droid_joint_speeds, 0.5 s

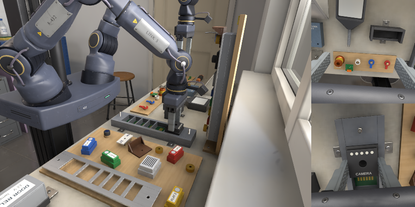R joints -23 59 -4 80 -20 51 35, 526 -15 805, 0 1 -100, 0 -100 -1, 47. L joints -10 19 -8 92 -19 71 10, 461 245 1003, 0 0 -100, 0 -100 0, 110. Torso joints 472. Base. Camera 721 -601 1149, -38 83 -40, 90 43 3

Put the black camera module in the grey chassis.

[0.03, 0.03, 0.03, -0.01, -0.04, -0.01, 0.02, 0.44, 0.00, 0.00, 0.00, 0.00, 0.00, 0.00, 0.00, 0.00, 0.000, 0.000, 0.000, 0.000]
